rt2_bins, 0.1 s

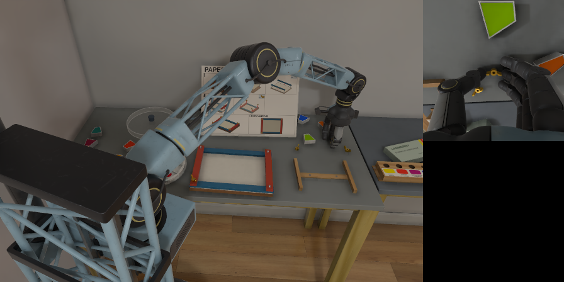R 835 -442 23, 0 0 -100, 98 22 0, 32, tips 0 -28 175, 30 22 177, 0 27 178, -30 22 177. Base. Camera -348 -398 864, 72 31 -62, 40 -92 0

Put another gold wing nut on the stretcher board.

0 128 128 130 128 128 128 227 128 128 128 128 128 128 128 128 128 128 128 128 128 128 128
